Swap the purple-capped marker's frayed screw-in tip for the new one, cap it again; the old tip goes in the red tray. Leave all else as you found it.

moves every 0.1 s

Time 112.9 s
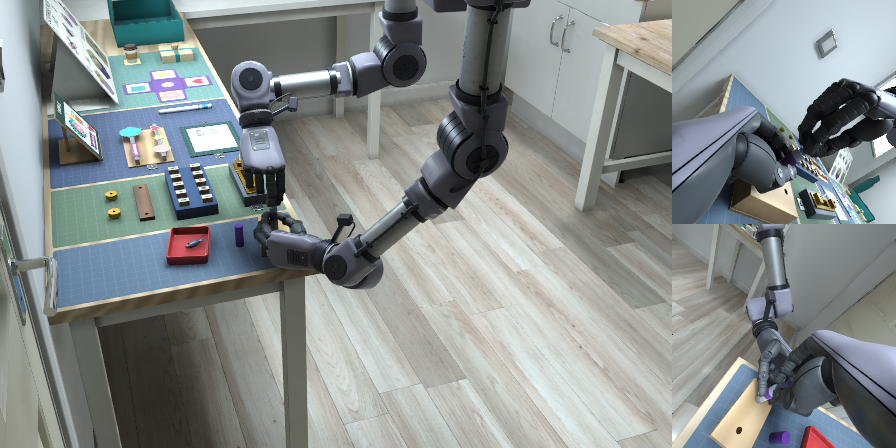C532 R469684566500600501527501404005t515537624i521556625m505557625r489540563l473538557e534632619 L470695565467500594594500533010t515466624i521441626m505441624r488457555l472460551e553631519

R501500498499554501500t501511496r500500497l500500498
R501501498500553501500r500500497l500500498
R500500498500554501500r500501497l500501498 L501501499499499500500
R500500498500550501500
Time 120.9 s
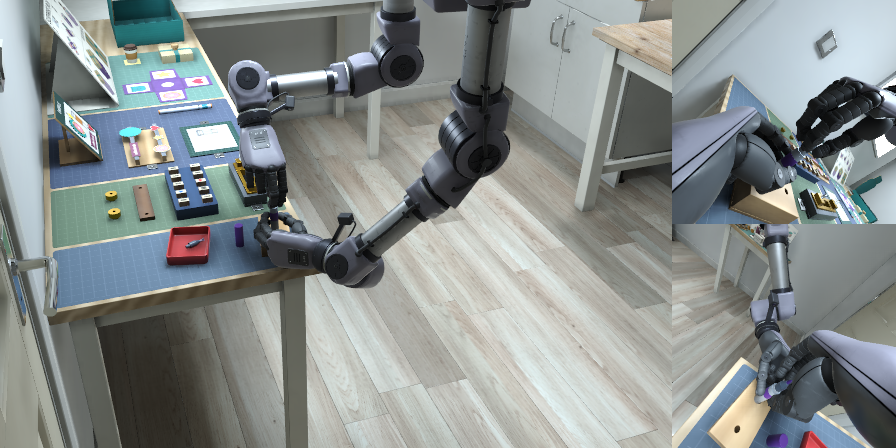C532 R469683566500600500533500405025t515527624i522567625m505567625r489540566l473538559e530633618 L470695565466500594594500534013t515467624i522440625m505440625r488457555l472460551e554631519

Lt500500499m500499500
Lt500502500i500497500m500497500
Lt500507500i501493500m500494500r500501503l500501503
Lr500502506l501502505
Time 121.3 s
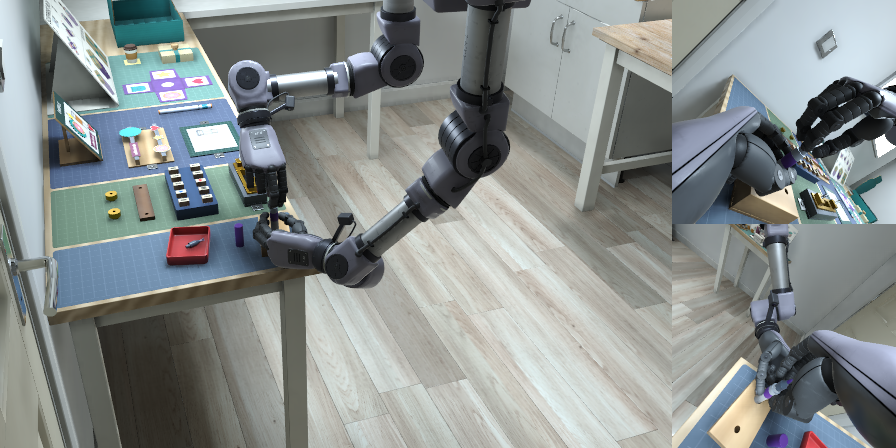C532 R469683566500600500533500405025t515527624i522567625m505567625r489540566l473538559e530633618 L470695565466500594594500534019t515470624i522436625m505436625r488457556l472461551e554631519

Lt500504500r500502507l500502506
Li500499500r500502506l500501505
Lr500501504l500500504
Lr500500503
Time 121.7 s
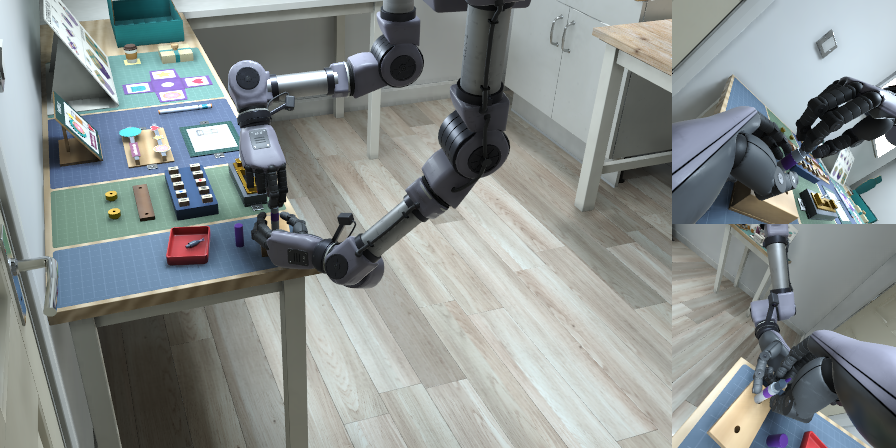C532 R469683566500600500533500405025t515527624i522567625m505567625r489540566l473538559e530633618 L470695565466500594594500534026t515474624i522432626m505433625r489460564l473462558e554631519

hold
Lr500500501
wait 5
R499500501
hold
hold
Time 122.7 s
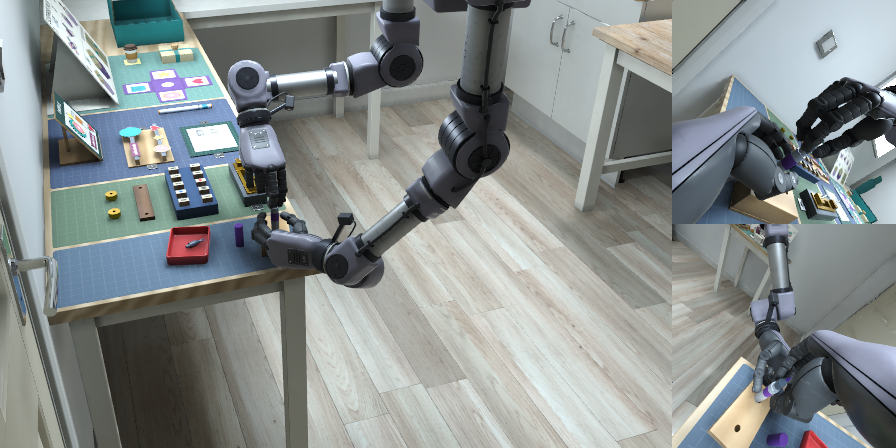C532 R469683566500600500533500405025t515527624i522567625m505567625r489540566l473538559e530633618 L470695565466500594594500534026t515474624i522432626m505433625r489460566l473462559e554631519

hold
L500500498
L500499497501501500500
hold
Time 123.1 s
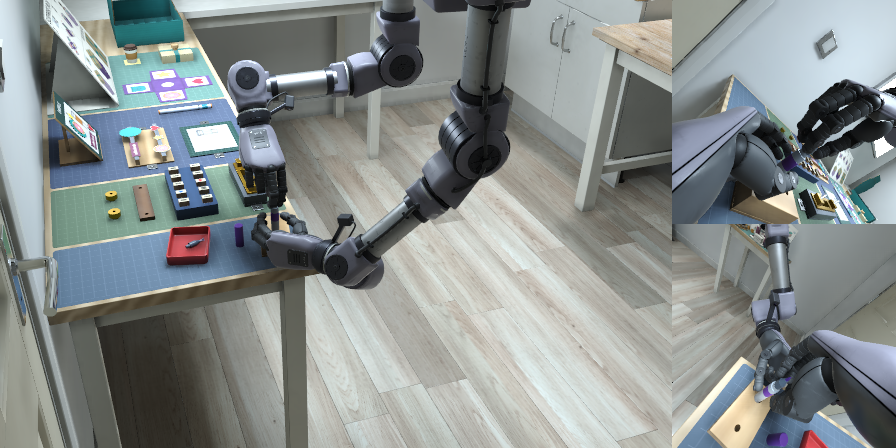C532 R469683566500600500533500405025t515527624i522567625m505567625r489540566l473538559e530633618 L470695564467500594594500533026t515474624i522432626m505433625r489460566l473462559e554631519

L500500499500500500500
L500500500
hold
Lt500499500i500502500m500501500
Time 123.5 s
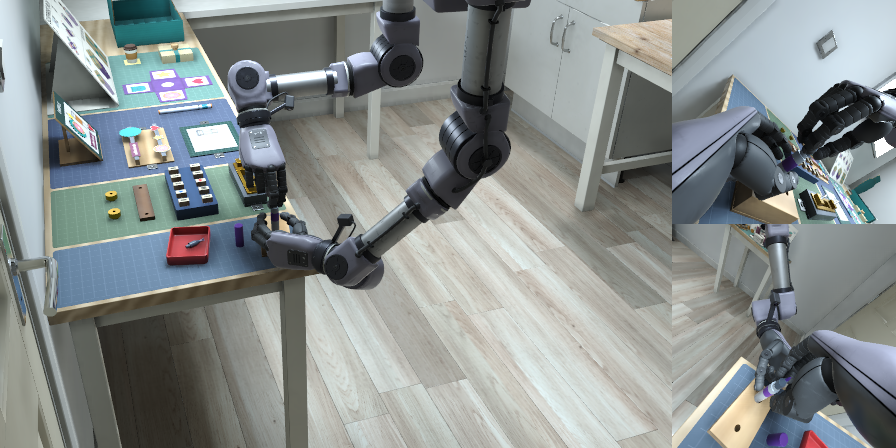C532 R469683566500600500533500405025t515527624i522567625m505567625r489540566l473538559e530633618 L470695564466500594594500534026t515474624i522432626m505433625r489460566l473462559e554631519

Lt500495500i499506500m500504500
hold
Lt500496500i499506500m500504500
Lt500496500i499506500m500504500
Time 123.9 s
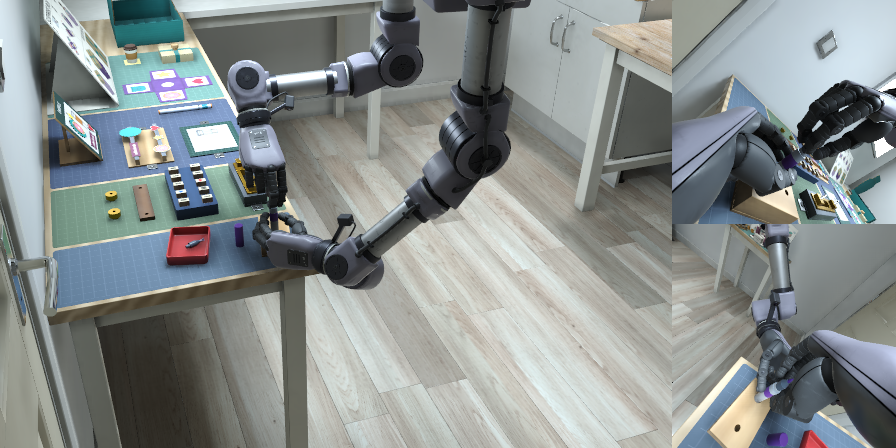C532 R469683566500600500533500405025t515527624i522567625m505567625r489540566l473538559e530633618 L470695564466500594594500534016t515469624i522439626m505438625r489460566l473462559e554631519

Lt500496500i499506499m500504500
Lt500501500i500502499m500504500
Lm500505500
Lt501498500i500501500m500499500
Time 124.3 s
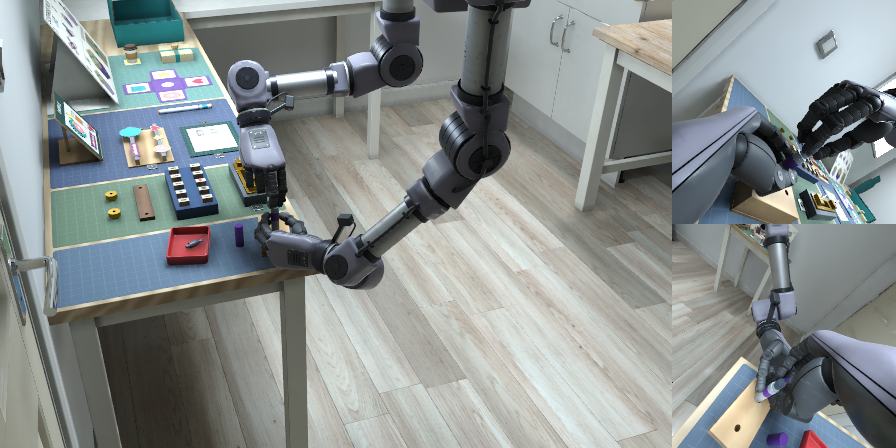C532 R469683566500600500533500405025t515527624i522567625m505567625r489540566l473538559e530633618 L470695564466500594594500534014t514471625i521441625m505442626r489460566l473462559e554631519

Lt502484496i499507498m500504498r500500499l500500499
Lt503472490i499513496m500509495r500500497l500500497
Lt504466484i499518492m500515492
Lt504468485r500500497l500500498
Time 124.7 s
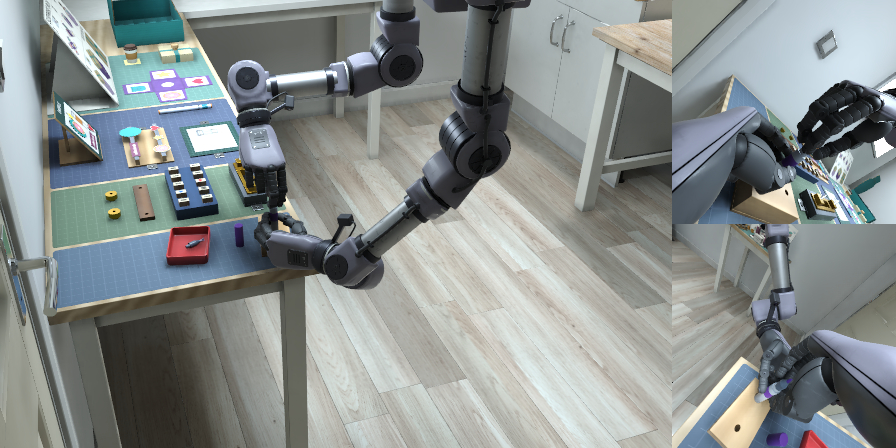C532 R469683566500600500533500405025t515527624i522567625m505567625r489540566l473538559e530633618 L470695564466500594594500534010t514466624i521441626m505441625r489460563l473462557e554631519

Li498520492m500516492r500500497l500500498
Ll500500498
Lr500500497l500500498
hold
Lr500499497l500499498
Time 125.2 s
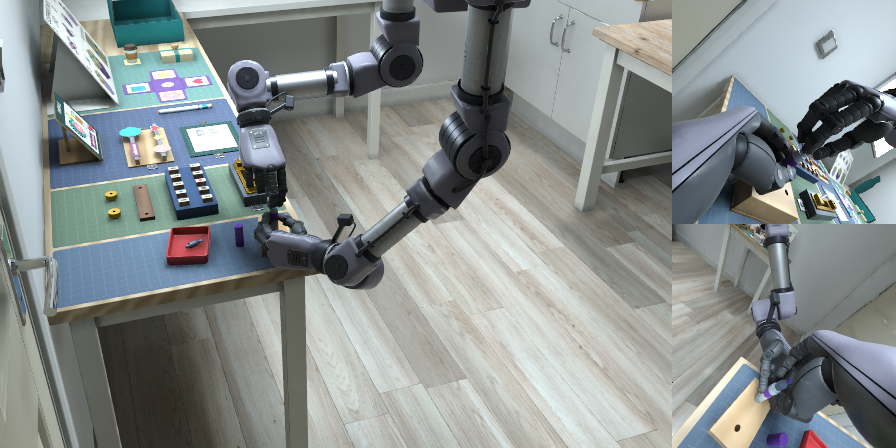C532 R469683566500600500533500405025t515527624i522567625m505567625r489540566l473538559e530633618 L470695564466500594594500534010t514466624i521442626m505442625r489460559l473462554e554631519

hold
hold
Lr500499499l500499498
R501501499 L500501500
hold
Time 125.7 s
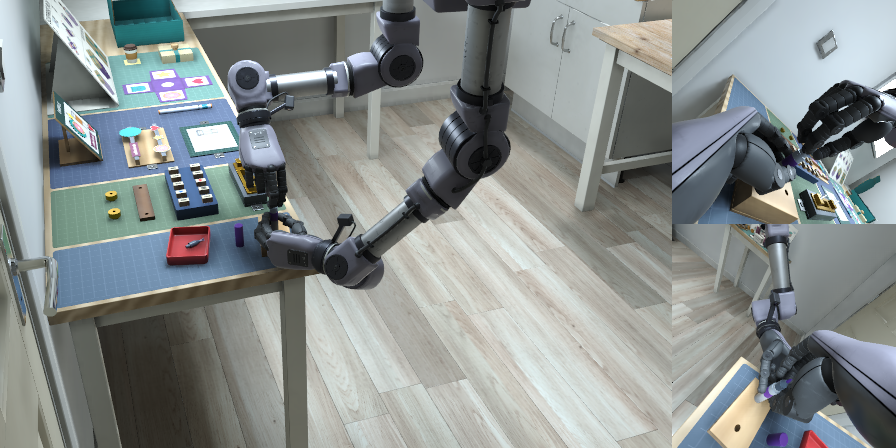C532 R469683566500600500533500405025t515527624i522567625m505567625r489540566l473538559e530633618 L470695564466500594594500534010t514466624i521442626m505442625r488458557l472461552e554631519

Li498520491r500499499l500499500
R500501500
hold
R500500500t500503500i500499500m500498500
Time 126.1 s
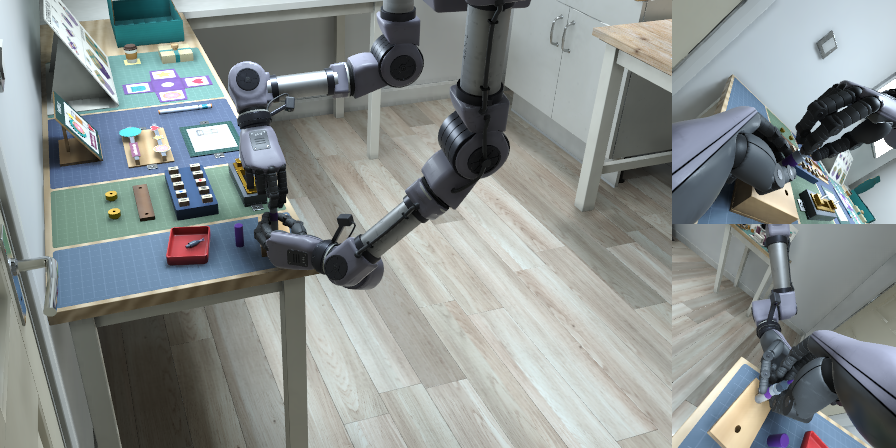C532 R469684566500600500533500405025t515527624i522567625m505567625r489540566l473538559e530633618 L470695564466500594594500534010t514466624i521442626m505442625r488457556l472460551e554631519

R500499500500501500500t500506500i500495500m500495500
R500500500m500495500
Rt500505500i500495500m500495500
R500500500500501499500t500505500i500495500m500495500
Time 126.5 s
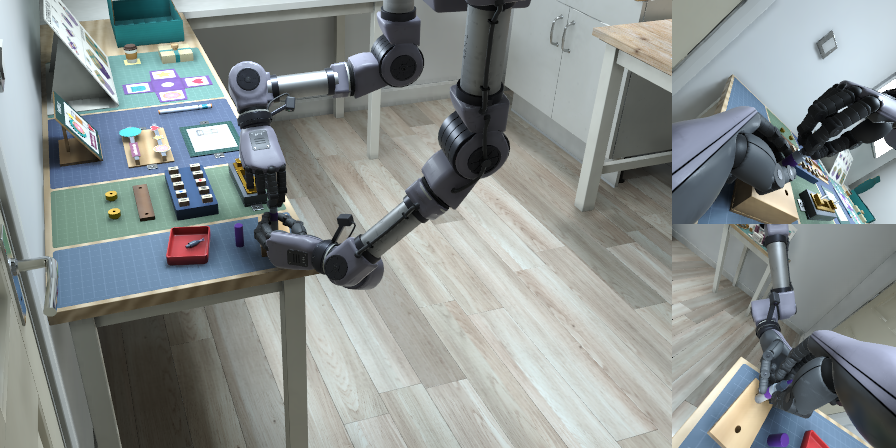C532 R469684566500600500532500405014t515533624i522562625m505562625r489540566l473538559e531633618 L470695564466500594594500534010t514466624i521442626m505442625r488457556l472460551e554631519

Ri500495500m500495500
R500500501500501500500t500505500i500495500m500495500
Rt500505500i499494500m500499500
R500500500500502500500t501504498i500497499m500497498
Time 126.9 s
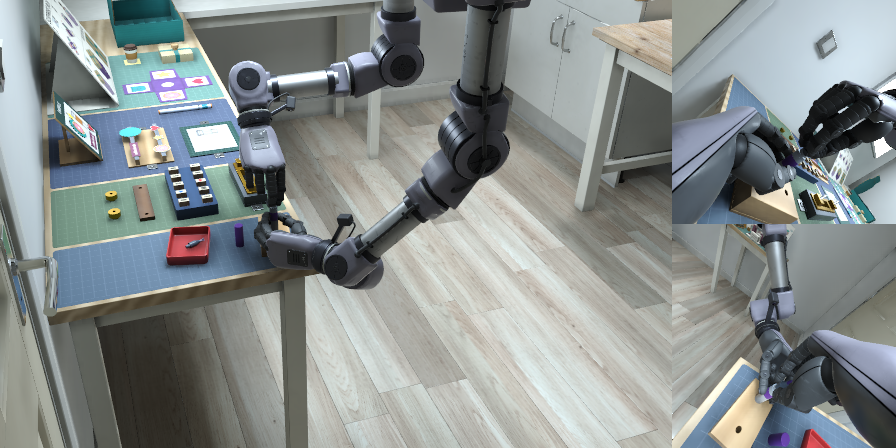C532 R469683566500600500530500405007t514537625i521558626m505558626r489540566l473538559e531633618 L470695564466500594594500534010t514466624i521442626m505442625r488457556l472460551e554631519

R500501500500506500500t502513495i499493497m500493496r500500498l500500498
R500501500500511500500t503521491i499490495m500489494r500500497
R500500500500518500500t502516494i499492497m500492497l500500497
R500500499500524500500m500492497r500500497
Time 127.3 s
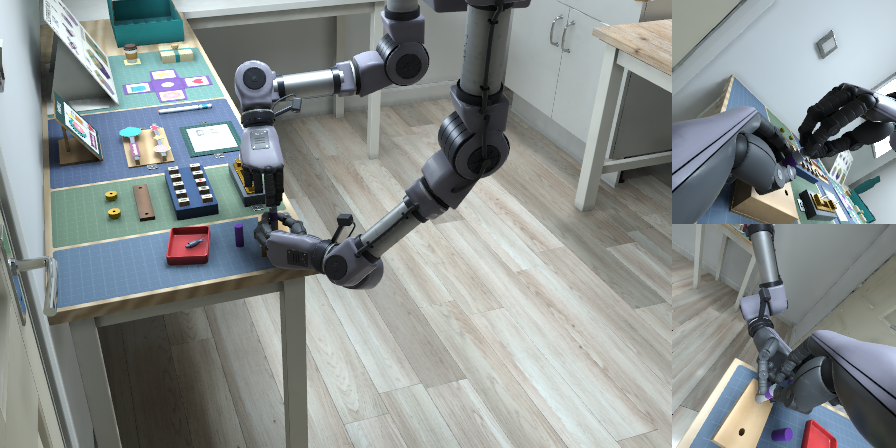C532 R469684566501600500519500402004t514539624i521557625m505557625r489540564l473538558e534632620 L469695564466500594594500534010t514466624i521442626m505442625r488457556l472460551e554631519

R501500499500527501500r500500497l500500498
R500500500500526501500m500491496l500500498
R500500500500516501500t505515495r500500497l500500498
R499500500500506500500
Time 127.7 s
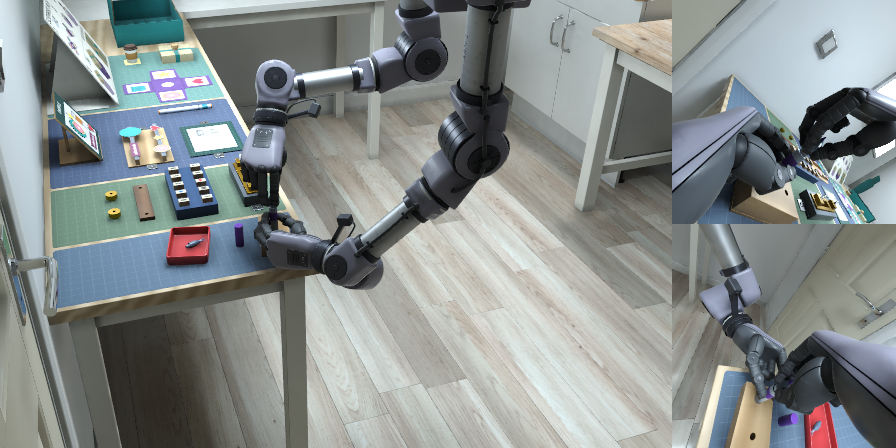C532 R470684566500600500481500402004t512538624i521556625m505558625r489540560l473538555e543631621 L470695564466500594594500534010t515466624i521441626m505441625r488457556l472460551e554631519

Rt506516494r500501497l500501498
R500500500t506519493i499492497m500489495l500501498
Rt505515494i499494497m500491496
Rt501505499i500498500m500497499r500499501l500499501
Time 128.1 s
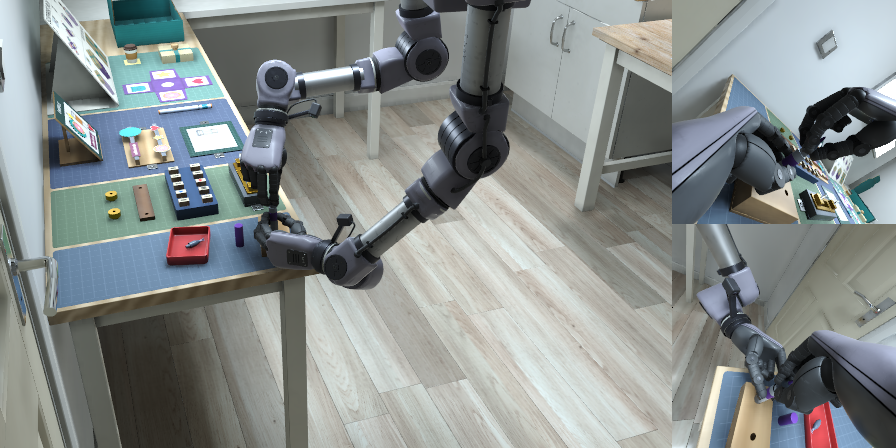C532 R470684566501600500481500402003t513539624i521556625m505558625r488541557l473539552e543631621 L469695564466500594594500534010t515466624i521441626m505441625r488457556l472460551e554631519

Rt500499500i500501500m500501500 Lt504470487
hold
Rt500499500i500501500m500501500
R500500500i500501500
Rt500497500i500503500m500503500
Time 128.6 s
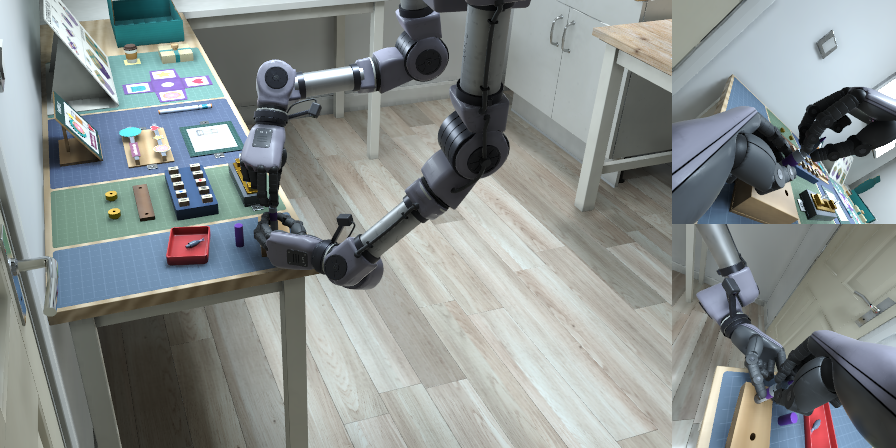C532 R469684566501600500481500402008t512536624i521558625m505560626r489540558l473538554e543631621 L469695564466500594594500534010t515466624i521442626m505442625r488457556l472460551e554631519

Rt501492500i501507500m500507500r500500503l500500502
Rt502490500i501512500m500509500r500500505l500500504
Rt502490500i501511500m500508500r500500505l500500504
Ri501506500r500500504l500500503
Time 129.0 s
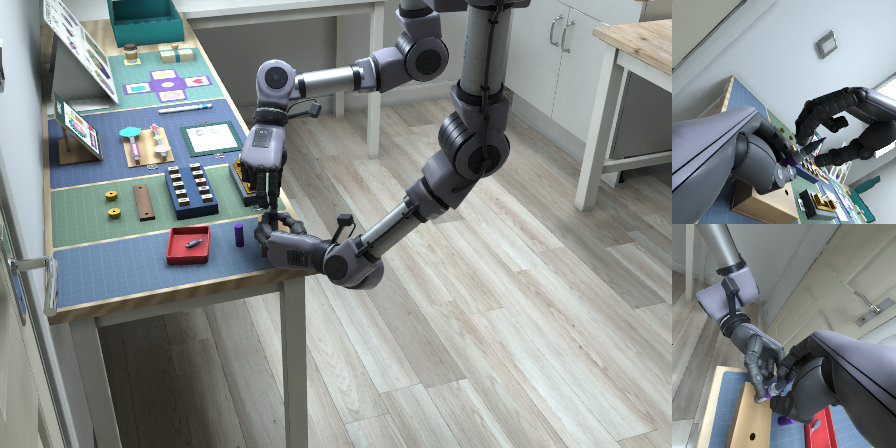C532 R469684566500600500481500402030t514525624i523570625m505570626r489540563l473537558e543631621 L470695564466500594594500534010t515466624i521442626m505442625r488457556l472460551e554631519

Rr500500503l500500502
hold
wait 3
R500498500
R500488500
